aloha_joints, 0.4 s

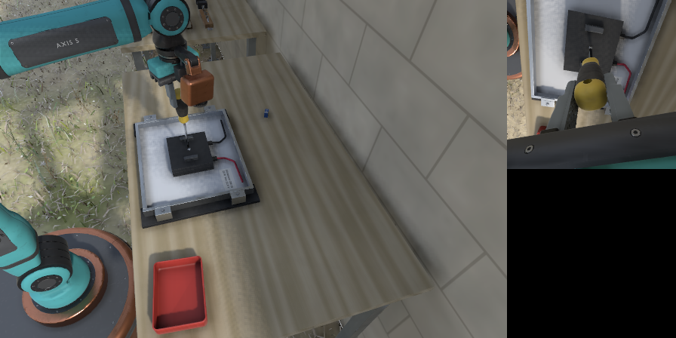R joints 8 -8 95 0 93 79, 563 -68 218, 1 1 -100, 100 6 1, 31. Camera 293 -721 734, 41 52 -75, 80 -60 3
[0.137, -0.147, 1.664, 0.007, 1.617, 1.375, 0.28]

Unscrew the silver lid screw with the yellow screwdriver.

[0.134, -0.149, 1.670, 0.001, 1.614, 2.305, 0.21]
